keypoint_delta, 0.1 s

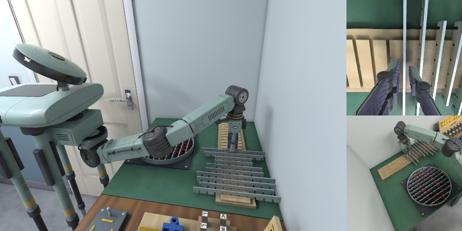R 235 510 749, -1 100 0, -22 0 -98, 15. Base. Camera 1444, -3 41 91, 100 7 0

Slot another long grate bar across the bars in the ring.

R499508500503501500503501500
